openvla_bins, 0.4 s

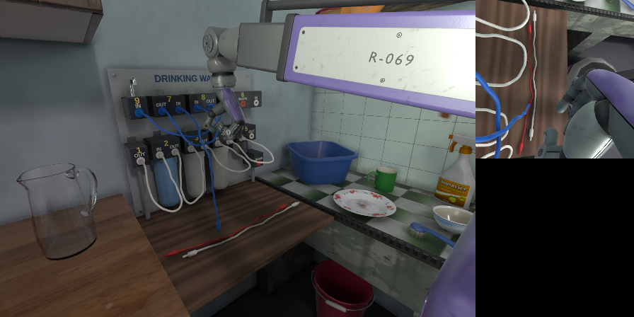R -56 -57 607, -55 78 30, 84 52 18, 9, tips 18 28 104, 17 68 105, 6 36 87, -9 32 79, -18 32 70. Base. Camera 462, -3 -95 -31

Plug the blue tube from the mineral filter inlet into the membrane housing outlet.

145 176 127 81 168 175 25 128 128 128 128 128 128 128 128 128 128 128 128 128 128 128 128 128 128
